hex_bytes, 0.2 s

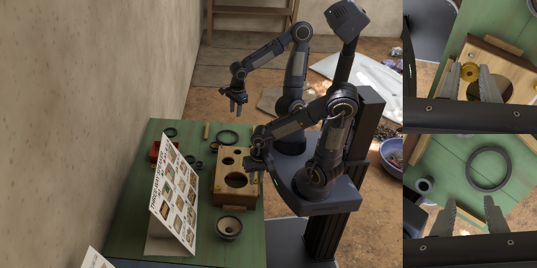R 171 1012 1475, 0 100 0, -58 0 81, 37. L 222 1047 1043, 0 100 0, -97 0 -23, 24. Base. Camera 1209, 0 61 79, 100 -1 0

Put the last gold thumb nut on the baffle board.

8007F97FD800800800A9E7F781D89781693A7F9FFF800800800
